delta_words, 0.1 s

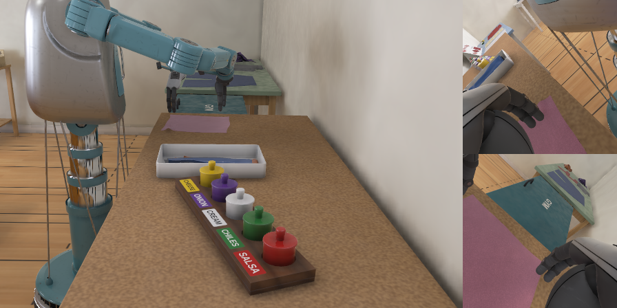R -30 376 1701, 0 100 0, 2 0 100, 70, tips 15 4 125, 21 89 125, 4 89 126. L -220 393 1729, 0 100 0, 0 0 100, 70, tips 15 -4 124, 21 -89 125, 4 -89 125. Base. Camera 458, 1 32 95, 100 -3 0

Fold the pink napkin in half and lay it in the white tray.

R down 3 away 2 open 4t500498500i500502501m500502500 L down 2 open 6t500503500i500497500m500497500 B500500500
